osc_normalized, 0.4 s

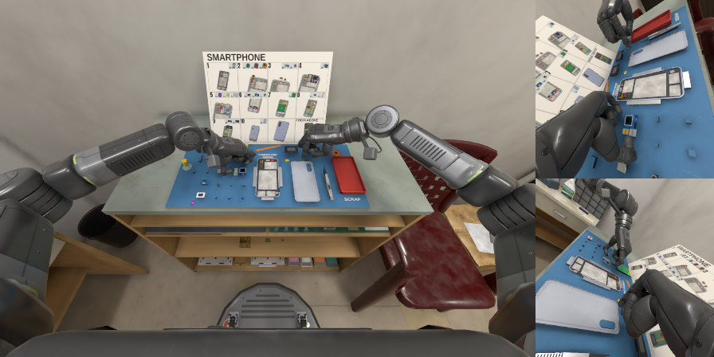R 505 -119 66, 9 33 -94, 24 91 34, 0, tips 21 45 80, 17 48 125, 6 44 75, -10 40 66, -23 39 60. L 489 93 24, 1 -2 -100, -56 82 -2, 28, tips 16 -17 107, 16 -76 108, 6 -44 73, -10 -40 66, -22 -39 59. Base. Head 0 50. Camera 89 0 495, 61 0 -79, 0 -100 0

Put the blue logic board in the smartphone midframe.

[0.000, 0.000, 0.000, 0.000, 0.000, 0.000, 1.00, 0.000, 0.000, 0.000, 0.000, 0.000, 0.000, 0.000, 0.000, 0.000, 0.000, 0.000, 0.000, 0.000, 0.000, 0.000, -0.003, 0.008, 0.004, 0.005, 0.014, 0.709, 0.50, 0.000, -0.008, -0.002, 0.002, 0.008, 0.003, 0.000, 0.000, 0.013, 0.000, 0.000, 0.013, 0.001, -0.003, 0.007, 0.000, 0.000, 0.000, 0.000, 0.000]
